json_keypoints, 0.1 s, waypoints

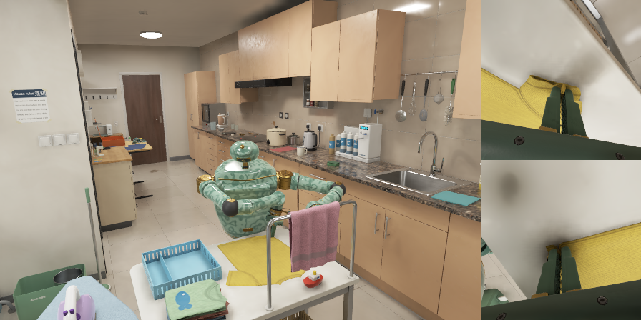R 311 116 16, 7 -20 -98, 94 34 0, 4. L 521 261 17, 30 -24 -92, 62 78 0, 4. Base. Camera 1888 -213 824, -97 10 -22, 11 99 -3
{"right": {"points": [302.0, 140.6, 132.8, 299.7, 112.3, 15.6, 322.4, 120.5, 15.6]}, "left": {"points": [485.0, 290.1, 127.5, 528.6, 270.3, 16.8, 513.6, 251.4, 16.9]}, "base": [0.0, 0.0, 0.000]}

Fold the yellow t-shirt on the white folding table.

{"right": {"points": [304.0, 140.7, 130.3, 299.9, 111.9, 13.2, 323.9, 120.5, 13.0]}, "left": {"points": [485.0, 289.2, 124.6, 529.0, 270.6, 13.8, 513.3, 250.6, 13.8]}, "base": [-0.1, -0.4, 0.001]}
